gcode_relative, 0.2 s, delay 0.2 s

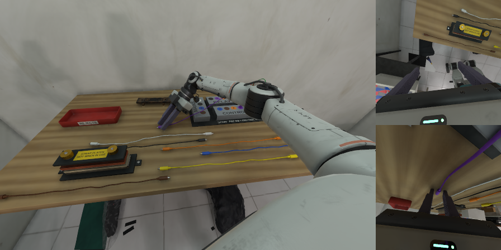R 621 -160 17, 0 71 -71, -100 0 0, 30. L 410 326 287, 0 0 -100, 0 -100 0, 128. Base. Head -29 42. Camera 143 -40 440, 66 -36 -66, -48 -88 0

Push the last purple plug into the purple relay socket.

T1 G91 G1 X0.0 Y0.0 Z0.0 A0.0 B0.0 C0.0 S0.0
